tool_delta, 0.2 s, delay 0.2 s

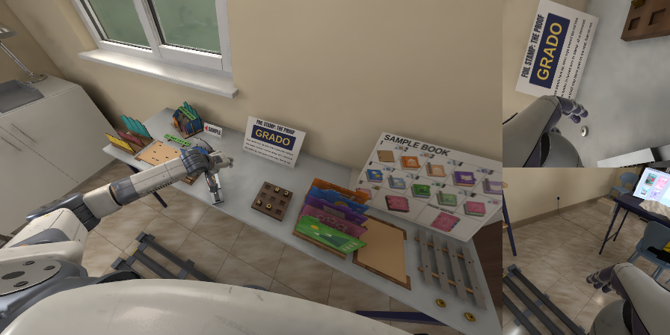R 656 471 -285, 38 92 -5, -15 0 -99, 96, tips 15 -12 123, 21 106 124, 4 106 125, -13 107 122, -28 104 102. L -141 586 475, -24 91 34, -81 1 -59, 95, tips 15 9 124, 23 -101 125, 6 -101 125, -10 -40 66, -21 -39 59. Base. Head 10 50. Camera 1427, 0 77 64, 100 0 0

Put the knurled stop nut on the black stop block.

R500500500t500500500 L474471512494516484460t500479501i500525500m500520500r500500499l500500500 B500500500 E499500
